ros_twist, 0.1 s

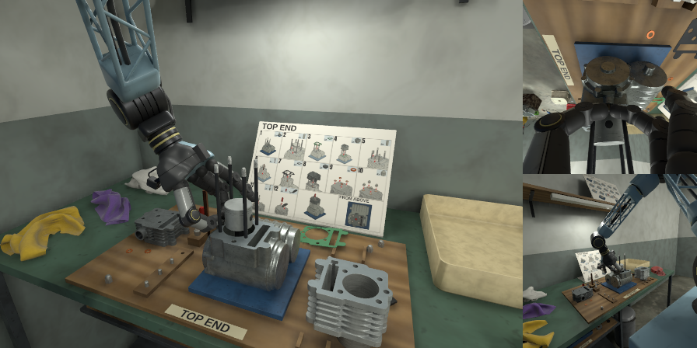R 625 -82 147, 13 -53 -84, 99 13 7, 0, tips 0 -14 158, 30 95 176, 0 9 160, -30 95 177. Base. Camera 204 -407 442, 82 45 -35, 48 -88 -1

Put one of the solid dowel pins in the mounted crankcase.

twist: {linear: {x: 0.000, y: 0.000, z: 0.005}, angular: {x: 0.00, y: 0.00, z: 0.00}}
gripper: {position: 0.000}
thumb: {thumb_x: 0.000, thumb_y: -0.030, thumb_z: 0.015}
index: {index_x: 0.000, index_y: 0.000, index_z: 0.000}
middle: {middle_x: 0.000, middle_y: 0.040, middle_z: 0.020}
ring: {ring_x: 0.000, ring_y: 0.000, ring_z: 0.000}
cmd_vel: {linear: {x: 0.000, y: 0.000}, angular: {z: 0.00}}
